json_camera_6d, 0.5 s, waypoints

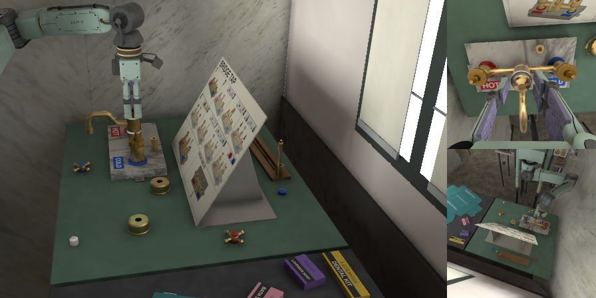R -247 -111 1409, -2 89 46, 16 46 -87, 41. Base. Camera 1456, 2 -89 -46
{"arm": {"position": [-0.247, -0.111, 1.409], "rotation": [0.987, -0.054, 0.154, 0.162, 0.458, -0.874], "gripper": 0.041}, "base": [0.000, 0.000, 0.000]}

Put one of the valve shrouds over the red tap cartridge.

{"arm": {"position": [-0.244, -0.135, 1.391], "rotation": [0.987, -0.054, 0.153, 0.161, 0.461, -0.872], "gripper": 0.060}, "base": [0.000, 0.000, 0.000]}
